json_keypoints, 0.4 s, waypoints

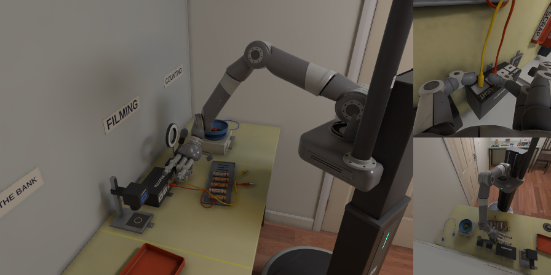R 531 439 37, -23 63 -74, -45 61 65, 22, tips 0 -24 157, 30 120 161, 0 21 160, -30 123 158. Base. Camera -378 960 834, 70 -52 -49, -60 -80 -1
{"arm": {"points": [558.8, 364.2, 126.4, 540.2, 426.5, 23.5, 521.2, 452.0, 50.9], "thumb": [0.0, -24.0, 157.4], "index": [30.3, 120.1, 161.1], "middle": [0.0, 21.2, 159.8], "ring": [-30.3, 123.4, 158.2]}, "base": [0.0, 0.0, 0.000]}

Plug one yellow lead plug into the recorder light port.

{"arm": {"points": [542.5, 363.9, 130.5, 531.3, 421.3, 23.6, 511.5, 448.4, 48.4], "thumb": [0.0, -23.4, 157.4], "index": [30.3, 121.9, 159.0], "middle": [0.0, 21.3, 159.7], "ring": [-30.3, 124.6, 156.9]}}
